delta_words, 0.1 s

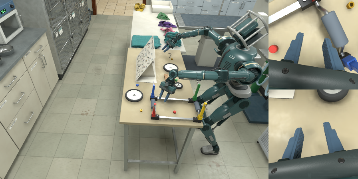R 362 1001 1815, -68 71 -20, -28 0 96, 38. L 246 950 990, -29 91 -31, -73 0 68, 37. Base. Camera 1882, 2 66 75, 100 -4 0

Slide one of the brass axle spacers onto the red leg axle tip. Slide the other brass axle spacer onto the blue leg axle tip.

R right 0 L right 0 B504534474
